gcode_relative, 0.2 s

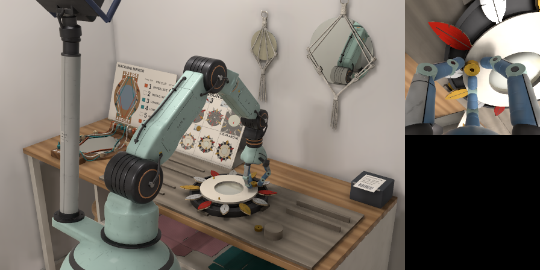R 551 4 67, 0 -1 -100, -53 85 -1, 31, tips 0 -24 147, 20 12 147, -20 12 147. Base. Camera -857 -932 950, 71 59 -38, 64 -77 -2

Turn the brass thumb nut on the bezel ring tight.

G91 G1 X0.0 Y0.0 Z0.0 A0.0 B0.0 C21.9 S31.0
